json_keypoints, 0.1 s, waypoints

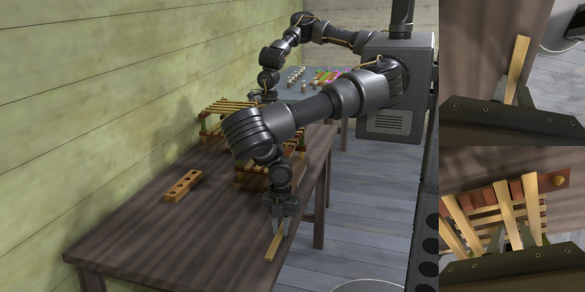R 503 -103 186, -1 0 -100, 7 -100 0, 31. L 311 328 14, 0 0 -100, -100 -6 0, 21. Base. Camera -25 1315 715, 44 -82 -37, -89 -45 -6
{"right": {"points": [503.4, -102.4, 306.3, 500.7, -77.3, 186.3, 504.4, -128.2, 186.4]}, "left": {"points": [311.0, 327.7, 133.7, 290.2, 326.6, 13.7, 331.4, 329.0, 13.6]}, "base": [0.0, 0.0, 0.000]}

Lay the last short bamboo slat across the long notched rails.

{"right": {"points": [503.6, -102.7, 305.3, 500.9, -77.4, 185.2, 504.6, -128.3, 185.3]}, "left": {"points": [311.3, 328.2, 133.6, 300.8, 328.0, 13.6, 321.2, 329.5, 13.6]}, "base": [-0.2, 0.0, 0.000]}
